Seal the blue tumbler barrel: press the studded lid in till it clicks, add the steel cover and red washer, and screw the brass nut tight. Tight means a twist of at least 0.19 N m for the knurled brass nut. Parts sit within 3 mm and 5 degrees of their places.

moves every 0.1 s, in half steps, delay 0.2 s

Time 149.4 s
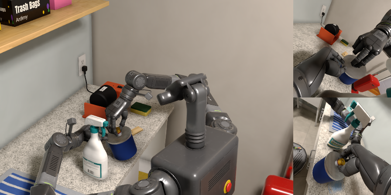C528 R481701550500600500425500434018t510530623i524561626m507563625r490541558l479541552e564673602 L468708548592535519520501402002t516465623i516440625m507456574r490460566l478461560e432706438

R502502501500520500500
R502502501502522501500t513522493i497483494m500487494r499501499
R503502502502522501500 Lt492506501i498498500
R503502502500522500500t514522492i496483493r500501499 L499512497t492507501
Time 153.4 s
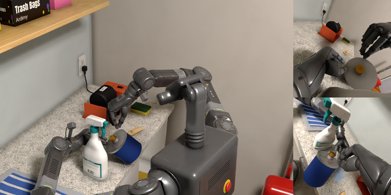C528 R481695551500600500402500478000t515541624i524550625m506550625r490541561l478540555e567663601 L467713548591536519520500402005t514467625i515440626m507456574r490460566l478461560e433708438

Rt500485500i501517501m501518501r500498503l500500502
Rt500482500i501519500m500519500r500498504 Lt501500500
Ri499514499r500499503l500500502
hold
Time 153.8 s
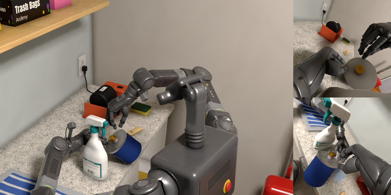C528 R481695551500600500402500478015t515532624i525561626m507562626r490540563l478540557e567663601 L467713548591536519520500402004t514466625i515440626m507456574r490460566l478461560e433708438

Rr500501501l500500502
Rr500501501
hold
Rl501499501
Lt501501500
hold
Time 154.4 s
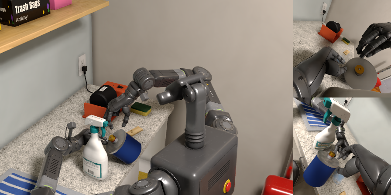C528 R481695551500600500402500478034t515522624i524571625m506571625r490540566l478540559e567663601 L467713548591536519520500402004t515466625i515440626m507456574r490460566l478461560e433708438

hold
hold
Lt499500500
hold
hold
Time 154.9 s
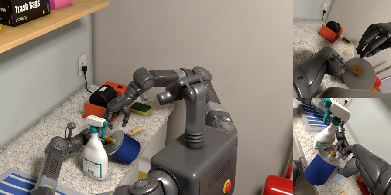C528 R481695551500600500402500478034t515522624i524571625m506571625r490540566l479539560e567663601 L467713548591536519520500402004t516467624i515440626m507456574r490460566l478461560e433708438

hold
hold
L506488499t501502500
L506476502t502502500
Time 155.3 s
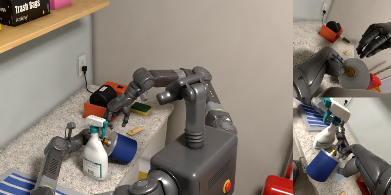C528 R481695551500600500402500478034t515522624i524571625m506571625r490540566l479539560e567663601 L467713548591536519520500402003t514466624i515440626m507456574r490460566l478461560e433708437

L512460511
L521456523
L533468541
L540484555
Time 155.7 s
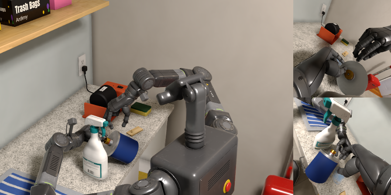C528 R481695551500600500402500478034t515522624i524571625m506571625r490540566l479539560e567663601 L469708549591536519520500402004t515467624i515440626m507456574r490460566l478461560e433707439

L542494552e505490554
L534494542t500501501e504490541
L524494525
L512498515
